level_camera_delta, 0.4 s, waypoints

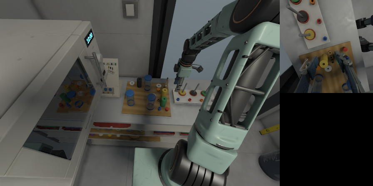R 245 574 502, 0 100 1, -10 1 -99, 56. Base. Camera 760, 0 79 61, 100 0 0

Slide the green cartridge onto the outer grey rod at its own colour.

R435542460499500500500 B500500500
